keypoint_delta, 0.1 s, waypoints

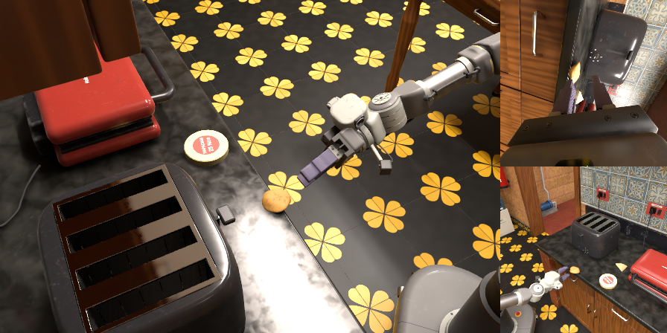R 112 710 601, -78 25 -57, 4 -90 -44, 34. Camera 758, 0 75 66, 100 0 0

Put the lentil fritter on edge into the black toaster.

R511529497489477497486470517
